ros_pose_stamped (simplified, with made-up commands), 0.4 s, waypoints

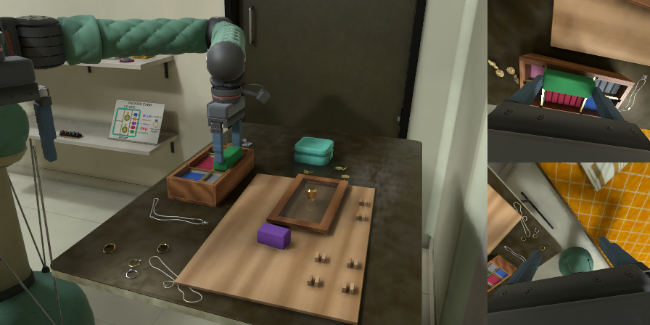R 772 -67 246, 0 0 -100, 0 -100 0, 110. L 612 449 82, 0 0 -100, 41 -91 0, 95. Camera 1320 -184 441, -66 64 -38, 70 72 -1
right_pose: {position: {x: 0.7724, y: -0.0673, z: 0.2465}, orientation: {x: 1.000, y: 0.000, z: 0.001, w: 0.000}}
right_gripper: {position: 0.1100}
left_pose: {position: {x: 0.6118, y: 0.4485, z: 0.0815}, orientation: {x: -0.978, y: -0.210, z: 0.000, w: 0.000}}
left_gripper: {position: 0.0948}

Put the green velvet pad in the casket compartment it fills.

right_pose: {position: {x: 0.7724, y: -0.0673, z: 0.2465}, orientation: {x: 1.000, y: 0.001, z: 0.002, w: 0.000}}
left_pose: {position: {x: 0.6111, y: 0.4486, z: 0.0715}, orientation: {x: -0.978, y: -0.210, z: 0.000, w: 0.000}}
left_gripper: {position: 0.0865}
